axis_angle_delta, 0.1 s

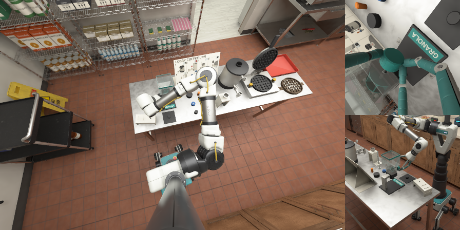R 541 -118 157, 30 -50 -81, 9 86 -50, 22, tips 0 -45 198, 3 2 200, -3 2 200. Camera 92 -24 1005, 34 -12 -93, -33 -94 0

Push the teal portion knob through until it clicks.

position: 0.9 0.1 0.2; rotation: -0.09 -0.86 0.51 11.3; gripper: 6.4; thumb: 0.0 4.5 -1.3; index: -5.3 -3.2 -4.1; middle: 5.3 -3.2 -4.1
